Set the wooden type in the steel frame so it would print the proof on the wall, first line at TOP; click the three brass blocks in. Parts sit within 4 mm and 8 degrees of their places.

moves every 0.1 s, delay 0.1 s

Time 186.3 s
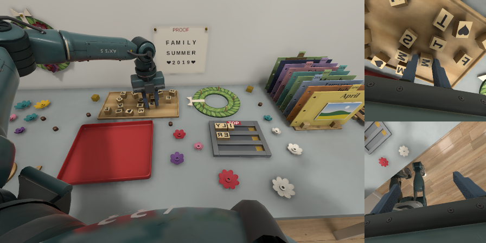C545 R588530272499600499593500464110e610487202 L471606376500600501597500526029e417531325 E521546

hold
hold
L500500500500500500493
L500500500500500500504
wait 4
L500494500
L501487500
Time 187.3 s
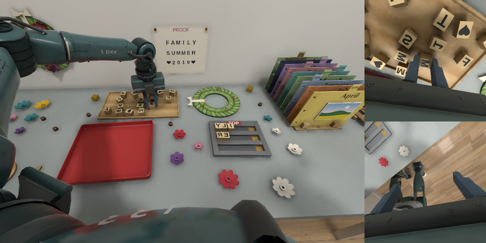C545 R588530272499600499593500464110e610487202 L470606375500600501597500526023e417531325 E521546

L502479499500499500500
L506476496500497500500
L520483489500490500500
L535493482500483500500
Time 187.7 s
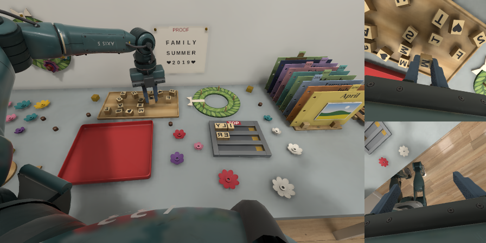C545 R588530272499600499593500464110e610487202 L473597374500600501595499530023e417527325 E521546

L547498475500477500500e524492508
L554500470500473500500e532490509
L557500468500471500500e537491509
L557500469500471499500e539492507
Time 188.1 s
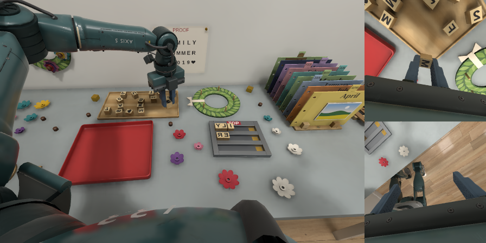C545 R588530272500600499593500464110e610487202 L494596362500600501578500562023e431524329 E521546

L557500469500471499500
L557500469500471499500
L558500468500470499500
L557500469500471500500
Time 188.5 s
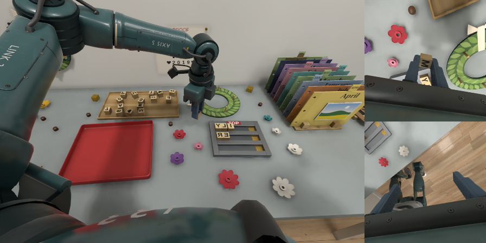C545 R588530272500600499593500464110e610487202 L520596348500600501544499590023e451522330 E521546

L553502471500473500500
L546504474500476499500
L531503483500483499500
L516502491500491499500
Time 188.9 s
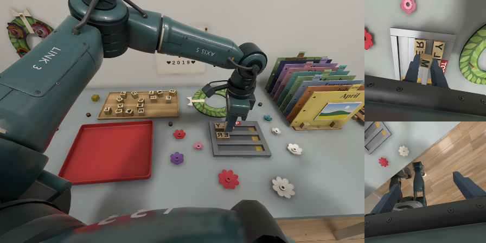C545 R588530272499600499593500464110e610487202 L542597335501600500507499600023e470523327 E521546

L506501497
hold
L500500500500500500500
hold
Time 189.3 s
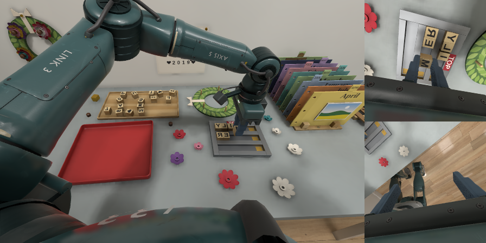C545 R588530272499600499593500464110e610487202 L544598334501600501501499600023e471523327 E521546

L500501500
L499508501500500501500
L499514501e506503499
L497514500e501502500
L494510500e497503502
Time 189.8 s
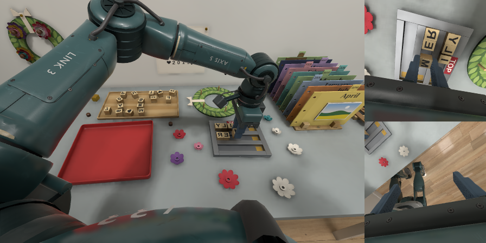C545 R588530272499600499593500464110e610487202 L544602334500600501501499600023e472524327 E521546

L493509500e496505503
L494508500
hold
L499501500
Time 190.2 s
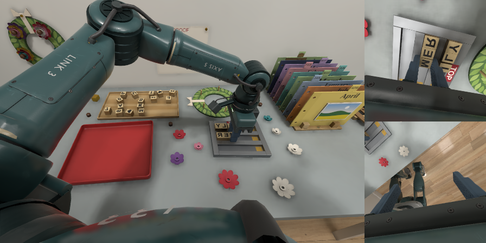C545 R588531272499600499593500464110e610487202 L542606334500600501501499600023e470526328 E521546

hold
L500500500500500501500
hold
hold
L500500500500500500510
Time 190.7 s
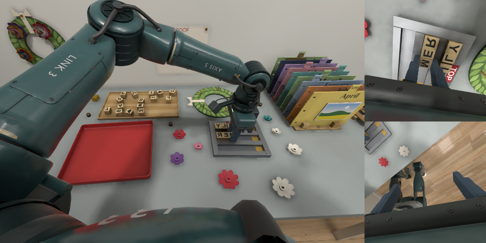C545 R588531272499600499593500464110e610487202 L542606334500600501501499600023e471526328 E521546

L500500500500500500507
hold
hold
hold
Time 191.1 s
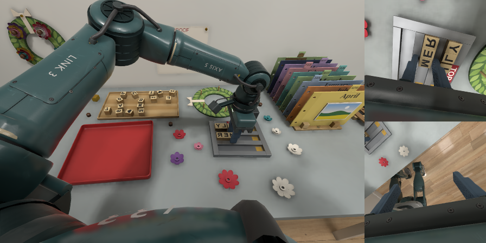C545 R588531272499600499593500464110e610487202 L542606334500600501501499600030e471526328 E521546

hold
L500492500
L499484500
L495481502500502500500
L488483506500507500500
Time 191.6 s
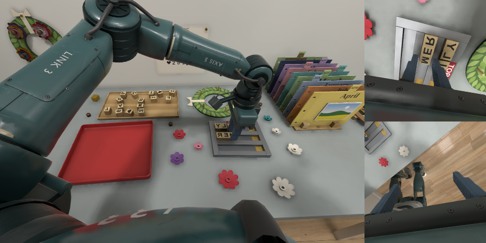C545 R588531272499600499593500464110e610487202 L541600334500600501503499600030e469523328 E521546

L472489513500515500500
L456496520500523500500
L445500526499529500500
L440501528499532500500e445501502
